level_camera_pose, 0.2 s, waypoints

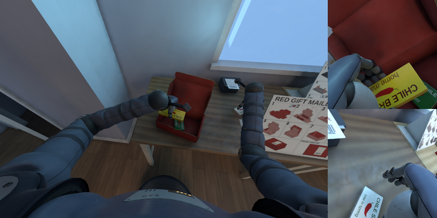R 534 543 461, 7 100 3, 91 -7 41, 96, tips 15 -12 123, 21 106 124, 4 107 125, -13 106 122, -28 104 102. L 49 481 356, 9 100 -1, -36 2 -93, 51, tips 16 -11 125, 21 -77 126, 5 -78 125, -12 -78 121, -27 -73 109. Base. Head 5 52. Camera 1405, 0 79 62, 100 0 0
R633636365507600503591493541096t500500500i500500500m500500500r500500500l500500500 L512620339509600499464502407051t500500500i500500500m500500500r500500500l500500500 B500500500 E500500

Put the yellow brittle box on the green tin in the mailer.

Rt500499500m500499500l500500501 L521622338508600495467498406037t501484498i500509499m500505499r500502500l500499500
